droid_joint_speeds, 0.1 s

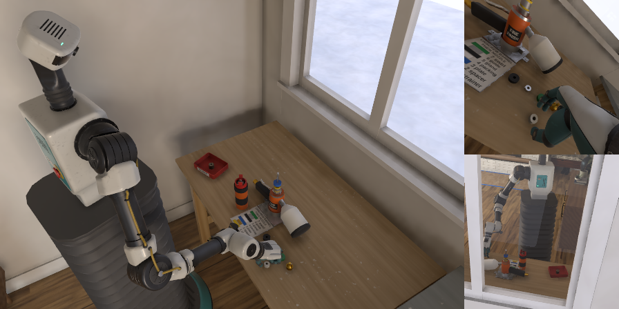R joints -19 29 89 15 -35 23, 331 -433 37, 0 0 -100, 97 -24 0, 41, tips 15 19 124, 24 75 125, 7 75 125, -10 41 66, -21 39 59. Torso joints 454. Base. Camera -222 -911 1213, 49 56 -66, 72 -69 -5

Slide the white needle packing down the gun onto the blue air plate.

[0.01, -0.01, -0.02, 0.00, 0.01, -0.01, 0.58, 0.000, 0.000, 0.000, 0.000, 0.000, 0.000, 0.000, 0.000, 0.000, 0.000, 0.000, 0.000, 0.000, 0.000, 0.000, 0.000, 0.000, 0.000, 0.00]
